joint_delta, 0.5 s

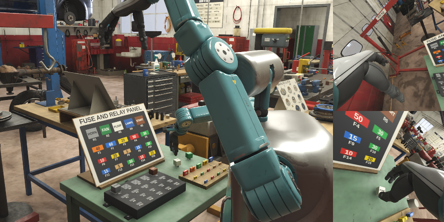R joints 121 95 -122 120 46 -88 98, 388 -543 90, 0 -2 -100, 37 -93 2, 40, tips 16 19 124, 23 74 125, 6 74 125. L joints 155 -20 -63 11 71 -108 32, 454 -19 608, 10 0 -100, -100 0 -10, 96, tips 15 12 123, 21 -106 124, 4 -106 125. Torso joints 295. Base. Camera 171 824 639, 18 -95 -25, -98 -19 2

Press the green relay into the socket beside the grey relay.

R464688576384528746100501t500500500i500500500m500500500 L499500500501500500500500
